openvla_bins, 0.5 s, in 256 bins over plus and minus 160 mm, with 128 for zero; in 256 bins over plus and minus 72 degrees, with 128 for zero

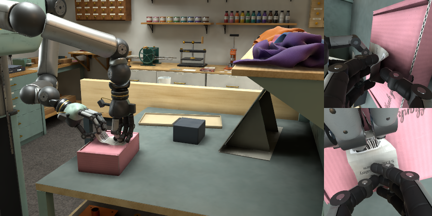R -145 106 1177, -1 96 29, 42 -26 87, 0, tips 0 -6 143, 23 -2 143, 0 7 146, -23 3 145. L -227 85 1190, 82 55 -15, -50 82 28, 14, tips 0 12 142, 23 -8 145, 0 -19 147, -23 -10 145. Base. Camera 1352, 0 -96 -26

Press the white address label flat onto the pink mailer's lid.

128 128 128 128 128 128 0 128 144 119 128 120 124 128 119 124 128 120 124 103 123 132 126 129 123 38 128 120 129 128 125 129 128 130 127 128 127 129 128 128 128
